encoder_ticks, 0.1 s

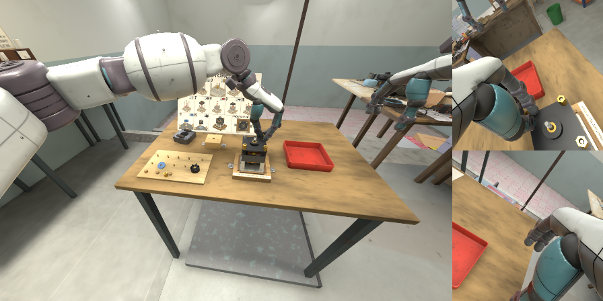R joints -12 105 63 108 83 -70 37, 727 -449 219, -1 0 -100, 100 -5 -1, 90, tips 22 3 153, 34 113 155, 9 113 154. L joints 133 29 -88 95 112 -61 -26, 726 -89 141, 1 0 -100, -2 100 0, 0, tips 22 -48 152, 34 -67 155, 9 -68 154. Torso joints 276. Base. Head 4 38. Camera 265 6 418, 79 6 -61, 7 -100 0
1916,3245,2768,3280,2990,1248,2469,90,22,3,153,34,113,155,9,113,154,3565,2381,1052,3125,3321,1353,1749,0,22,-48,152,34,-67,155,9,-68,154,276,0,0,2048,2097,2479

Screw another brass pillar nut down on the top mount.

1915,3245,2767,3280,2990,1249,2470,90,22,3,153,34,114,155,9,113,154,3523,2326,1103,3018,3426,1198,1459,0,22,-53,151,33,-62,153,9,-64,153,278,0,0,2048,2096,2479
